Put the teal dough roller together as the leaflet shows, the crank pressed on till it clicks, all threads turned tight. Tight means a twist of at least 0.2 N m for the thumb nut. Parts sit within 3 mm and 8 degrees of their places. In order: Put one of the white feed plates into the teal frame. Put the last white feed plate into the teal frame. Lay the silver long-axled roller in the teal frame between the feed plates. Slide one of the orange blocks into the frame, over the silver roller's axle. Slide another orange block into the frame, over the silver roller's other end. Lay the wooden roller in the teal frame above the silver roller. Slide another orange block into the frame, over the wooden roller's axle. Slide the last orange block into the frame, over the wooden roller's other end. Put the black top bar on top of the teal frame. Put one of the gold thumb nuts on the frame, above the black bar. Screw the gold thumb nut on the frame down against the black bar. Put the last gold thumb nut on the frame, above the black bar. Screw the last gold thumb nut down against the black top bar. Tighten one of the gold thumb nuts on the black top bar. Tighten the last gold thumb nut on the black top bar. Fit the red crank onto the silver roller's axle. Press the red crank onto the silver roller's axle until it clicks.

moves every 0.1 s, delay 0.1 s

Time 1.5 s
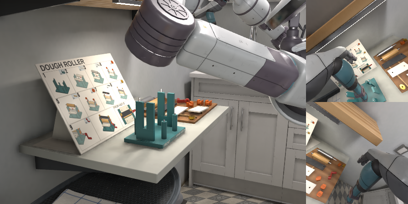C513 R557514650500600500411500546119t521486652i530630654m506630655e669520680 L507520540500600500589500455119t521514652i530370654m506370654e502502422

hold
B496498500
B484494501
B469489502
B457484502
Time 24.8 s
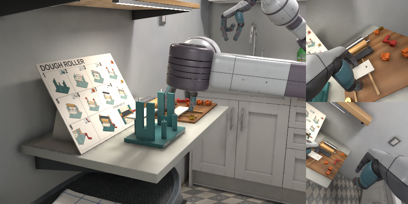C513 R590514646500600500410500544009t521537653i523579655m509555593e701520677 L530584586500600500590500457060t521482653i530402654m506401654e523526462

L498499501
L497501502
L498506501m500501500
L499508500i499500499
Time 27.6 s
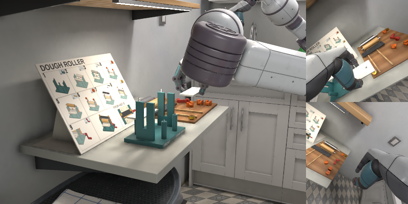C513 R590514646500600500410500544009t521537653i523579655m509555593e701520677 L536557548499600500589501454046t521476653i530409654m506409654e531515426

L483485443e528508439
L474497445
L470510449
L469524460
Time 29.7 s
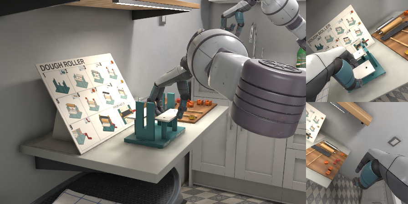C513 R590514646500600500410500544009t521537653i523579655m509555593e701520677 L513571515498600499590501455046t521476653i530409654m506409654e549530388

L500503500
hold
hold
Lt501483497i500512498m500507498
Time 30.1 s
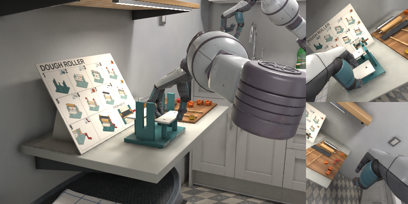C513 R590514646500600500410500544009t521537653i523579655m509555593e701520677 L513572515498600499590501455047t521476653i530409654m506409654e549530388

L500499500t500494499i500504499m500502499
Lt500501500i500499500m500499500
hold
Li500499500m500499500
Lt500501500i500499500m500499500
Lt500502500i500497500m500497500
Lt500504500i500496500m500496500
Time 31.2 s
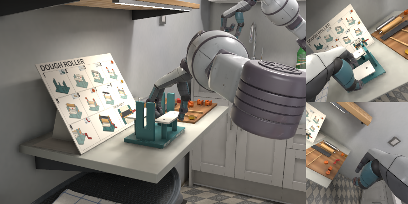C513 R590514646500600500410500544009t521537653i523579655m509555593e701520677 L513570515498600499590501455052t521478653i530406654m506406654e549530389

L505464512499500498500i500501500m500501500e490483516
L510458523498500497500t501490498i500505499m500503499e483474528
L515457535498500497500t500501500i500500501m500501500
L517463543498500496500t500495500i500504500m500503500
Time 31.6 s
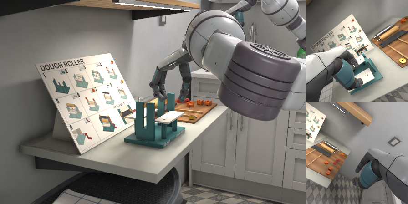C513 R590514645500600500410500544009t521537653i523579655m509555593e701520677 L517555522501600498590498456041t522471652i530410654m506409654e545523395

L516482551498500496500t500504501i500498501m500499501
L512503556498499496500i500499500e475483559
L504521556498499496500m500499500
L496529555498500496500t500502500
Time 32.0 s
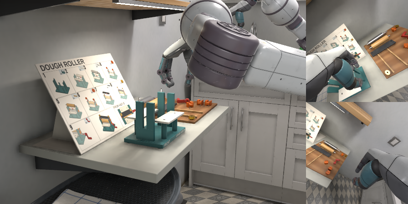C513 R590514646500600500410500544009t521537653i523579655m509555593e701520677 L523550544507600495590492457044t522474653i530409655m506409655e534514418

L487530554499500496500
L481526555499500497500e486507554
L477521555499500497500e489505556
Re502499500 L474516556499500497500e493505555
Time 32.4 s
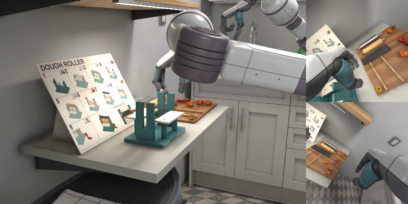C513 R590514645500600500410500544009t521537653i523579655m509555593e701520677 L517562568514599492589484457046t521475653i530409655m506409654e526516442

L471513556500500497500e495505556
L470514555499499497500e498507557
L468508556500499497500e502504557
Re500500500 L468508554499500498500
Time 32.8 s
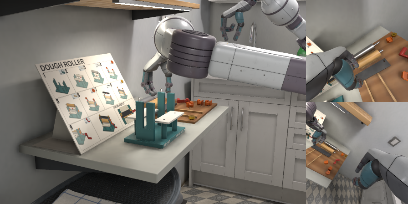C513 R590514646500600500410500544009t521537653i523579655m509555593e701520677 L505567593520597489588477458046t521475653i530409655m506409654e524518468

L470507550499500498500e508507557
L473511546500499498500e510507553
L477507536501499499500
L485510522
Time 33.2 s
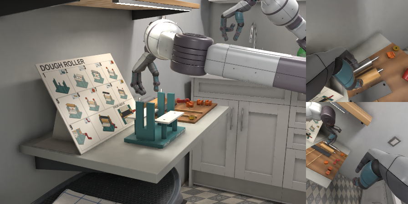C513 R590514646500600500410500544009t521537653i523579655m509555593e701520677 L494570614526596487587471459046t521475653i530409655m506409654e527520494

L491510510
L495509503
L497506500500500501500
hold
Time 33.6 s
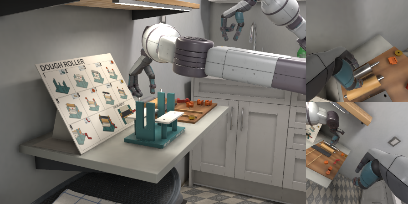C513 R590514646500600500410500544009t521537653i523579655m509555593e701520677 L491574619525596488587472459046t521475653i530409655m506409654e529523502

hold
hold
L498509500501500500500
L496518500501499500500
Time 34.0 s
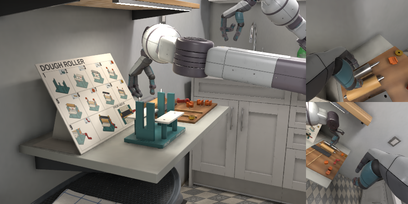C513 R590514646500600500410500544009t521537653i523579655m509555593e701520677 L490575619525596488587472459046t521475653i530409655m506409654e529524502

L496521500
L498517500
L500512500
L500508500
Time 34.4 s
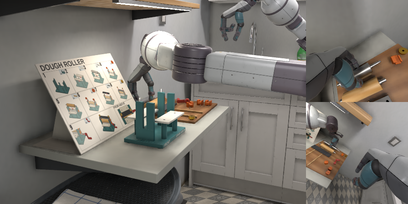C513 R590514646500600500410500544009t521537653i523579655m509555593e701520677 L489583619525596488587472460045t522474653i530409655m506409654e528528502

L500505500
Lt499503501
hold
hold
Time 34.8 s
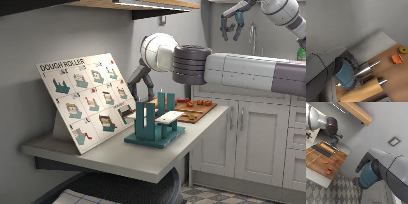C513 R590514646500600500410500544009t521537653i523579655m509555593e701520677 L489584619525596489587472460044t522473653i530409655m506409654e528529502

Lt500498500i500504500m500503500
L502501499t500501500i500507500m500507500
L503501499t500501500i500510500m500510500
Li500506500m500506500
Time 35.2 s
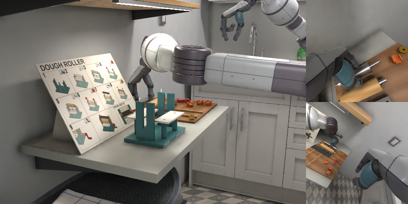C513 R590514646500600500410500544009t521537653i523579655m509555593e701520677 L489584619525596488587472460038t522471653i530413655m506413655e528529502

L502501499t500494499i500504499m500502499
Lt501479495i500510496m500504497
Lt503466490i500519494m500509496
Lt503465489i499522493m500512496
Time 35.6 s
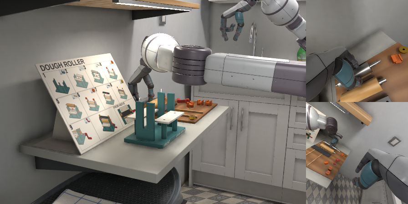C513 R590514646500600500410500544009t521537653i523579655m509555593e701520677 L490584619525596488587473459035t521469653i530415654m506413654e528529502

Li499523493m501514496
hold
Li500524493
L501500500
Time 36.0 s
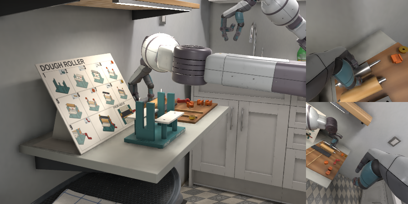C513 R590514646500600500410500544009t521537653i523579655m509555593e701520677 L490584619525596488587473459034t521468653i529415654m506413655e528529501

hold
hold
hold
hold
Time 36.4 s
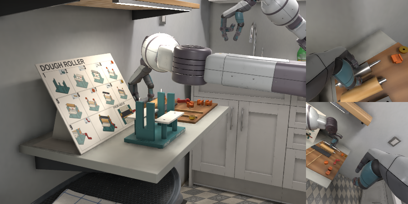C513 R590514646500600500410500544009t521537653i523579655m509555593e701520677 L490584619525596488587473460034t521468653i530415655m506413655e528529501

hold
hold
hold
hold
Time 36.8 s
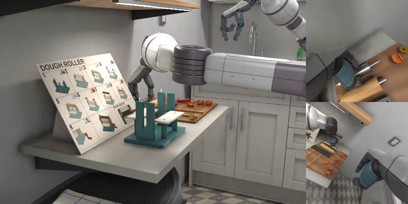C513 R590514646500600500410500544009t521537653i523579655m509555593e701520677 L490584619525596488587473460034t521469653i530415655m506413655e528529501

hold
hold
hold
hold
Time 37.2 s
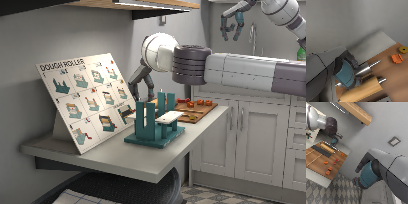C513 R590514646500600500410500544009t521537653i523579655m509555593e701520677 L490584619525596488587473460034t521469653i530415655m506414655e528529501

hold
hold
R498502497 L500489500t504466489i499522493e501491498
R495503495499500500500 L502476498e501484497
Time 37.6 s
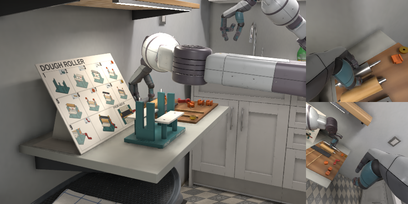C513 R590514645500600500410500544009t521537653i523579655m509555593e701520677 L490584619525596488587472460034t521469653i530415655m506414655e528529501

R495503493 L512466490502500500500e497482484
R496502492499500501500 L525463480503500500500e493484470
R496502491499500501500 L537469469504500501500e491485455
R493503490498500501500 L545479463505499501500e491490446
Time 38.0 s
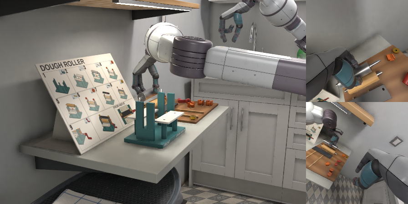C513 R588516643499600499410500544009t521537653i523579655m509555593e699520677 L497571613524597492587474459034t521469653i529415655m506414655e527523494

R484508480497500502500 L547482460506499501500e493492444
R475516469495500502500 L547486459505500500500e495497447
R468519461494500503500 L545484457505500500500
R465521457493500503500e469499501 L543483455505499500500e500494450
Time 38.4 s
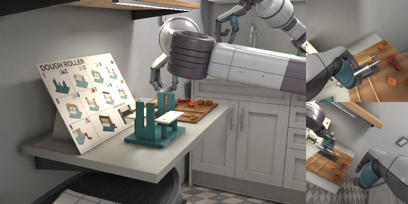C513 R580520632497600493410500544009t521537653i523579655m509555593e694519678 L518564596521598501589481457034t521469653i529415655m506414655e524519471

R465521455493500504500e468496499 L539478453505499500500e503491448
R466521455493500504500 L533474450505500500500e506493447
R466521456493500504500 L517470448505500500500e509495443
R465522456492500504500 L501467448505500499500e512497442
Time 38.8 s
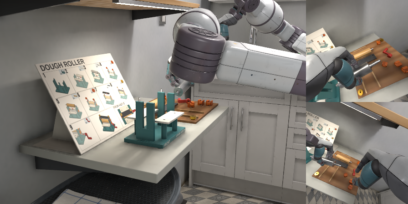C513 R564529612492598483410500544009t521537653i523579655m509555593e679518677 L533555576519598510589487457034t521469653i529415655m506415655e525517448

R464523455492500504500 L484466450505500499500e514502442
R464521455493500504500 L472466452506501500500e517503446
R465522456493500504500 L466471453506501501500e518508448
R465521456493500505500 L463475453506500501500e520509449
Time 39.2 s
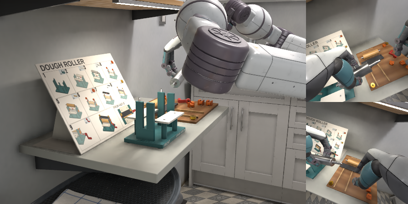C513 R548538592487595472410501544009t521537653i523579655m509555593e661520675 L525541555519596519589492456034t521469653i529415655m506415655e531517423

R465521456493500504500 L464483450506500501500e522512452
R466522457493500504500 L466490448505500501500e524517451
R467520459493500504500 L470501449505500501500e527517452
R470519463493500504500 L475510454505500501500e527517457
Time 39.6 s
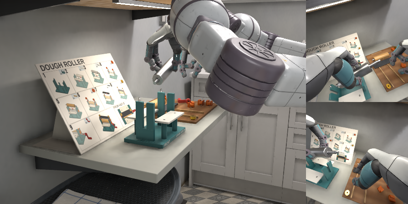C513 R533548573482591462410500544009t521537653i523579655m509555593e642524669 L510535533517595527589497455034t521469653i529415655m506415655e541523401

R477513472495500503500 L483515469504500501500
R485509481497500502500 L492518484
R491506489498500502500 L498516495501500500500
R494505494498500502500 L500511500
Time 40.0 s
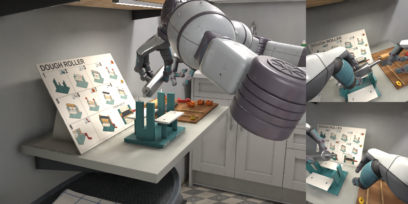C513 R524553561479588457410500544009t521537653i523579655m509555593e629529663 L503542522517593532589500455034t521469653i529415655m506415655e550529388

R497502497
L501500500
hold
hold
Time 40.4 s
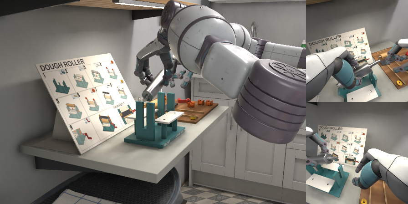C513 R522554559478587455410500544009t521537653i523579655m509555593e627530663 L503545522517593532589500455034t521469653i529415655m506415655e551531386

R497501496 L499503500500499500500
R494502493 L498509500500498500500
R493502491 L498514500
R494502492 L499518500
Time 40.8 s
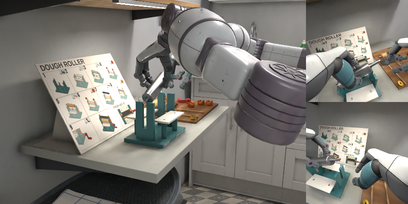C513 R520554557478587455410500544009t521537653i523579655m509555593e624531661 L503548522516593533590500456034t521469653i529415655m506415655e551532386

R494502491 L501522500
R494502491 L501525499
R494502492 L500522499e504504495
R494503491 L500518499e503501497
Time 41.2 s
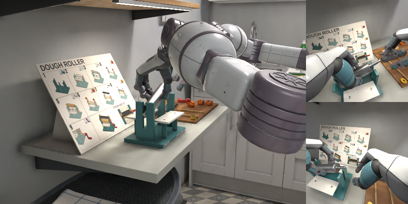C513 R518555554478587456410500544009t521537653i523579655m509555593e621531659 L503558522516593533590500456034t521469653i529415655m506415655e552535385

R493504488500501500500 L500514500
R491506485 L500512500
R492507486e488502492 L500510499
R494507489e491500493 L499509498
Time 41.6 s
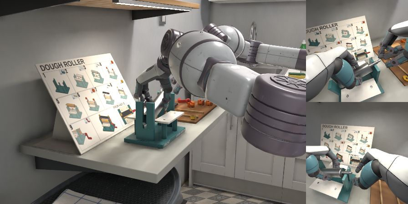C513 R514557548478587456410500544009t521537653i523579655m509555593e616532655 L503564522516593533590500456034t521469653i529415655m506415655e553536384

R496506490e492501494 L500505499
R497505491e494502496
R498504495
hold
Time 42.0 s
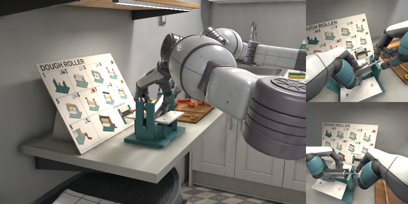C513 R513560544478587456410500544010t521537653i523579655m509555593e612533652 L503567522516593533590500456034t521469653i529415655m506415655e554537383

hold
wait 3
R500500499500499501500t500503500i500496500
R501500499t500504500i500495500
R501500500500500501500t500504500i501494500
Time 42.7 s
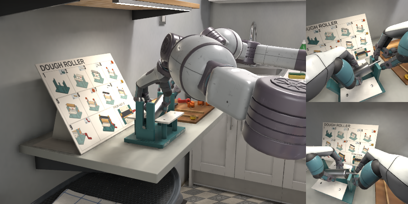C513 R512560544478587456410499544009t521537653i523579655m509555593e612533652 L503567522516593533590500456034t521469653i529415655m506415655e554537383

Rt500504500i501494500
Rt500504500i501495500
Ri501494500
Rt500504500i501494500
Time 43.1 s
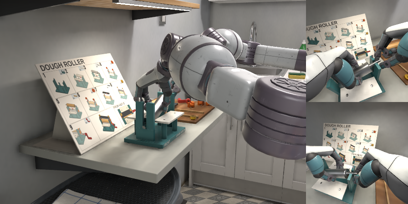C513 R513560544477587456410499544000t521543653i524571655m509555593e612533652 L503567522516593533590500456034t521469653i529415655m506415655e554537383

Rt500504500i500495500
Rt500504500i500499499 Lt505466488i501522493m499512495
Rt500504500i500500499
Rt500502500
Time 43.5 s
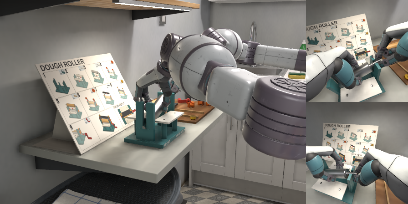C513 R512560544477587456410499544000t522547653i525567656m509555593e612533652 L503567522516593533590500456034t521469653i529416655m506415655e554537383

Rt500502499i501494499m500500499
Rt500504498i501490498m500499496 L501500500t503474492i499517495m501509497
Lt501491498i500506499m500503499
Rm500500496 Lt500501500i500499500m500499500
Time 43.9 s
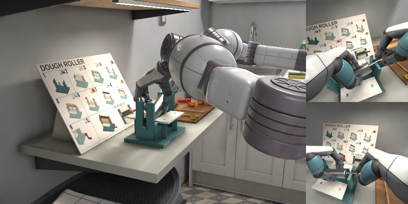C513 R512560544477587456410499544000t521548653i525566655m509554592e612533652 L503566521516593533590500456034t522469653i531415655m505415654e554537383

R501499499t501506498i501492497m500500496
Rt501508498i501491497m500500496 Li500499500m500499500
Rt502509497i502490496m500500496 Lt501500500
Rt501509497i502488496m500500496 Lt500502500i500498500m500497500
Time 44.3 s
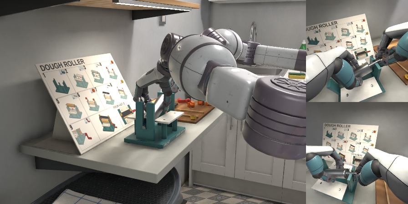C513 R512560544477587456410499544000t521549652i525565655m509554586e612533652 L503566521516593533590500456038t522471653i531413655m505413654e554537383

Rt501510496i502487495m500500496 L500500500t500506500i500495500m500494500
Rt501510497i502486495m500500496 Li499494500
Rm500501497 Lt500503500i499497500m501498500
Rm500501498 Lm501501500
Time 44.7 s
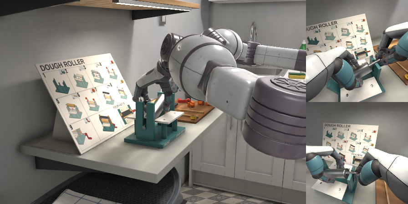C513 R512560544477587456410499544000t521551651i525564655m509554581e612533652 L503567522516593533590500456047t522475653i530409655m505408655e554537383

Rm500502498 Lt500499500i500501500
Rt504508497m500501499
hold
hold
R501507501 L500493498
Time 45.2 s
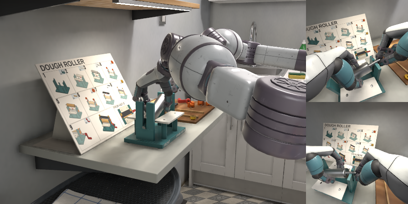C513 R513560544477587456410499544000t518552651i525564655m509556579e612533652 L503567522516593533590500456047t522475653i530408655m506408655e554537383

R501516502 L499484497
R502523503 L498475495
R502526503t504503500i501493498m500501497e505513505 L497469494
R501526502t504498501i501498500m500500499 L496460493
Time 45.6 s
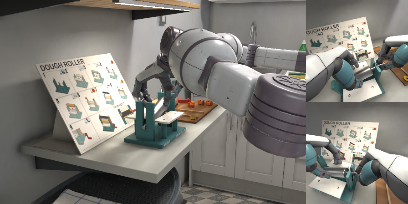C513 R513566545477587456410499544000t518552651i525563655m509556579e613537653 L502560520516593533590500456047t522475653i530408655m506408655e554535383

R501525501t504502499i501494498m500499503 L497457492e498486502
R501522501t505509497i502488496 L498471495e500490502
R501517501m500500502
R500513501t504505499i501493497m500501499
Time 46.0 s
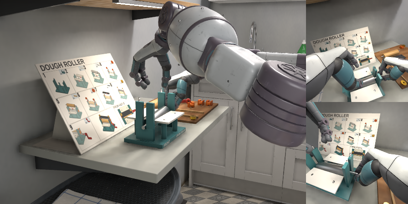C513 R513578546477587456410499544000t518550651i525563655m509555581e614544654 L501544517516593533590500456047t522475653i530408655m506408655e553531384

R500509500t504506499i501492497 L500501500
Rt504508498i501491496
R501500499t505510497i502490496
Rt505512497i502489496
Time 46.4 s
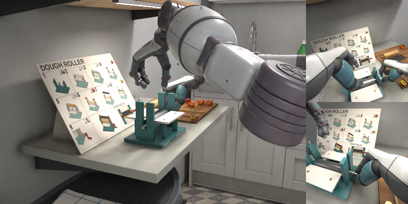C513 R513581546477587456410499544000t518549652i525562654m509556579e614546654 L501545517516593533590500456047t522475653i530408655m506408655e553531384

Rt505512496i502488495m500500499
R502499501t504509497i501491497 L500499499t500499500i500503500m500502500
R506496510t501503499i500497499m500499500 L499490497501500499500t500496500i500506500m500505500
R511492521500499500500t501500500i500501500m500500501e521494516 L496481492503499497500t499492500i500506500m500508500
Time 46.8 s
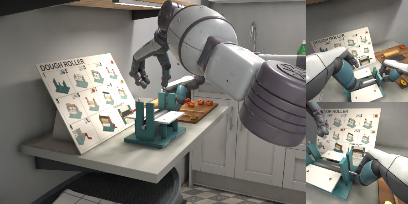C513 R513581547477587456410499544000t518549652i526561654m509556578e615546654 L500544517516593533590500456045t522475653i530410655m506409655e553531384

R515488535501495500500t501498500i500503501m500499503e534490524 L489482477505498494500t499490500i500506500m500505500
R517486545502491499500t503494501i499510502m500500507e544488528 L482492463508498491500t500497500i500506500m500505500
R517482551502487499500t504491501i498514502m500498509e550487528 L478512455510497488500t500497500m500504500
R516479555503484499500t503489501i498514501m500499509e551486525 L478530454511496487500t500499500i500503499m500501500
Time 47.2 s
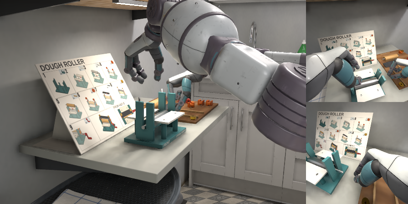C513 R520576563482588456406498535000t519544653i525565655m509555584e628542663 L495539506525587542591494458029t521467653i530418655m506417655e558532379

R515479557503484499500t501488500i497519501m500500507e550488522 L479543458512496487500t501490498i500507498m500503499
R514477558503484499500t501488500i498514499 L480546462512496487500t500499500i500501500m500501500
R514478558503484499500t501488500i499512499m500500502 L482549464511495488500t500499500i500501500
R514480558503483499500t501488500i499510499 L484550466511494488500t500494499i500504499m500503499
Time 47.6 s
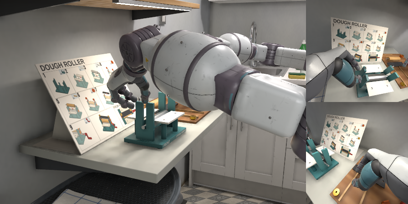C513 R527567587493590457401498512019t521530653i523583656m509555592e649537673 L487556489538572558591483462021t522462652i530422654m506419654e569538369

R516488559503483499500t500488500i499510499e530501508 L486547468510494489500t500501500i500499500m500501500
R518498558503484499500t500492500i499508499e529503507 L487542472509495490500t500502501i500497501
R519510553503485500500t500497500e524509505 L490532480507496493500m500499501
R517519544502486500500t500501500e520513504 L493523486505497495500
